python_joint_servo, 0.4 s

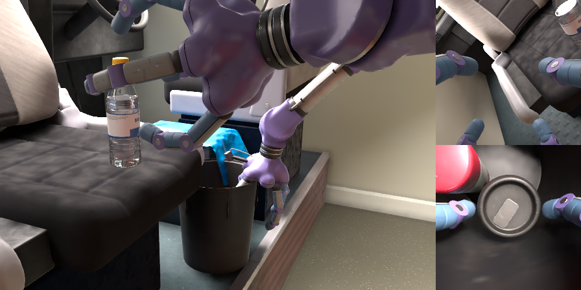R joints 31 -1 13 2 -38 150, 561 -255 161, 19 -6 -98, -67 -74 -9, 118, tips 0 -69 179, 69 0 179, 0 68 179, -68 0 179. L joints -26 49 112 20 -8 118, 587 388 630, 93 -23 -29, -25 -97 -2, 109, tips 0 65 179, 65 0 179, 0 -64 179, -65 0 179. Camera 340 872 713, 27 -91 -30, -96 -29 1
right.servo_j([0.537, -0.024, 0.227, 0.028, -0.670, 2.613])
right.gripper.move(0.118)
right.move_thumb(0.000, -0.069, 0.179)
right.move_index(0.069, 0.000, 0.179)
right.move_middle(0.000, 0.068, 0.179)
right.move_ring(-0.068, 0.000, 0.179)
left.servo_j([-0.455, 0.860, 1.962, 0.342, -0.143, 2.055])
left.gripper.move(0.109)
left.move_thumb(0.000, 0.065, 0.179)
left.move_index(0.065, 0.000, 0.179)
left.move_middle(0.000, -0.064, 0.179)
left.move_ring(-0.065, 0.000, 0.179)

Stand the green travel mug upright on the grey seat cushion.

right.servo_j([0.561, -0.024, 0.179, 0.016, -0.643, 2.612])
right.gripper.move(0.092)
right.move_thumb(0.000, -0.055, 0.179)
right.move_index(0.056, 0.000, 0.179)
right.move_middle(0.000, 0.055, 0.179)
right.move_ring(-0.055, 0.000, 0.179)
left.servo_j([-0.455, 0.860, 1.962, 0.344, -0.143, 2.053])
left.gripper.move(0.110)
left.move_index(0.064, 0.000, 0.179)
left.move_ring(-0.065, -0.001, 0.179)
